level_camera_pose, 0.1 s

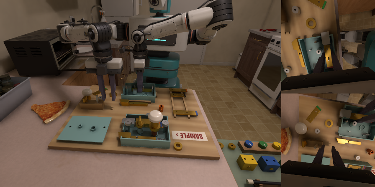R -135 351 527, 0 100 0, 100 0 -7, 31. L -3 391 671, 0 100 0, 7 0 100, 25. Base. Camera 1331, 0 53 85, 100 0 0
R466588382500600500600500493031 L499598418500600500507500600025 B500500500

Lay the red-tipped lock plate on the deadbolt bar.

L499597418500600500507500600040
